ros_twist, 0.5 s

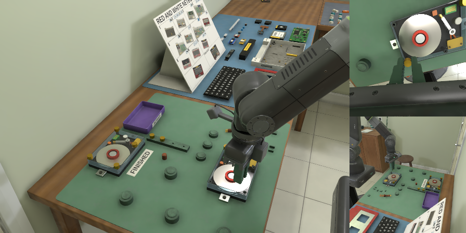R 400 56 73, 0 0 -100, -20 -98 0, 13. Base. Camera 320 574 616, 35 -73 -59, -91 -42 -2

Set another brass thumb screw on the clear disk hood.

twist: {linear: {x: -0.027, y: 0.013, z: -0.029}, angular: {x: -0.01, y: -0.01, z: 0.61}}
gripper: {position: 0.000}
cmd_vel: {linear: {x: 0.000, y: 0.000}, angular: {z: 0.000}}
